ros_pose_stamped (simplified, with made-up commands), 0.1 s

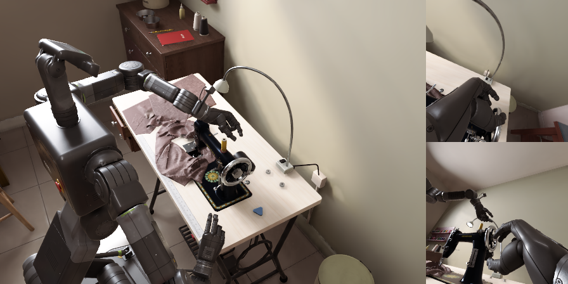R 282 -293 868, 71 69 -12, 28 -12 95, 44, tips 15 17 125, 24 77 126, 6 76 125, -10 41 66, -22 39 60. L 496 -182 1086, 7 -83 -55, -93 -26 27, 18, tips 16 -24 124, 15 -70 125, 7 -44 74, -9 -40 66, -22 -39 60. Base. Camera -204 -904 1967, 47 57 -67, 77 -63 0
right_pose: {position: {x: 0.2815, y: -0.2932, z: 0.8682}, orientation: {x: 0.384, y: 0.643, z: 0.641, w: 0.168}}
right_gripper: {position: 0.0443}
right_thumb: {thumb_x: 0.0149, thumb_y: 0.0170, thumb_z: 0.1246}
right_index: {index_x: 0.0237, index_y: 0.0765, index_z: 0.1257}
right_middle: {middle_x: 0.0064, middle_y: 0.0761, middle_z: 0.1253}
right_ring: {ring_x: -0.0096, ring_y: 0.0406, ring_z: 0.0659}
right_little: {little_x: -0.0217, little_y: 0.0393, little_z: 0.0597}
left_pose: {position: {x: 0.4962, y: -0.1823, z: 1.0865}, orientation: {x: 0.739, y: -0.480, z: 0.291, w: 0.372}}
left_gripper: {position: 0.0183}
left_thumb: {thumb_x: 0.0156, thumb_y: -0.0235, thumb_z: 0.1241}
left_index: {index_x: 0.0153, index_y: -0.0701, index_z: 0.1255}
left_middle: {middle_x: 0.0066, middle_y: -0.0436, middle_z: 0.0739}
left_ring: {ring_x: -0.0095, ring_y: -0.0399, ring_z: 0.0662}
left_little: {little_x: -0.0216, little_y: -0.0391, little_z: 0.0596}
base: {forward: 0.0000, left: 0.0000, turn_left: 0.000}

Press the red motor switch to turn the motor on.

right_pose: {position: {x: 0.2390, y: -0.2729, z: 0.8471}, orientation: {x: 0.402, y: 0.629, z: 0.619, w: 0.244}}
right_gripper: {position: 0.0442}
right_thumb: {thumb_x: 0.0150, thumb_y: 0.0172, thumb_z: 0.1246}
right_index: {index_x: 0.0241, index_y: 0.0768, index_z: 0.1257}
right_middle: {middle_x: 0.0064, middle_y: 0.0767, middle_z: 0.1253}
right_ring: {ring_x: -0.0096, ring_y: 0.0406, ring_z: 0.0660}
right_little: {little_x: -0.0215, little_y: 0.0392, little_z: 0.0592}
left_pose: {position: {x: 0.4978, y: -0.1818, z: 1.0870}, orientation: {x: 0.734, y: -0.482, z: 0.297, w: 0.374}}
left_gripper: {position: 0.0185}
left_thumb: {thumb_x: 0.0156, thumb_y: -0.0232, thumb_z: 0.1240}
left_index: {index_x: 0.0152, index_y: -0.0705, index_z: 0.1253}
left_middle: {middle_x: 0.0066, middle_y: -0.0437, middle_z: 0.0741}
left_ring: {ring_x: -0.0095, ring_y: -0.0400, ring_z: 0.0659}
left_little: {little_x: -0.0211, little_y: -0.0399, little_z: 0.0591}
base: {forward: 0.0000, left: -0.0002, turn_left: 0.000}
